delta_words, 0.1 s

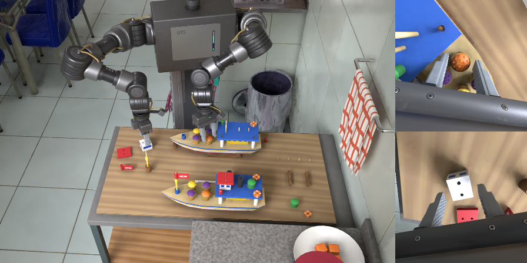R -239 1256 1249, 0 100 0, 41 0 -91, 55. L 34 1230 1231, 10 98 -17, -84 0 -53, 42. Base. Camera 1328, -1 70 72, 100 1 0

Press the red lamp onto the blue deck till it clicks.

R right 0 L right 5 up 48 away 2 tipaway 1 ccw 3 tipleft 2 B500500500
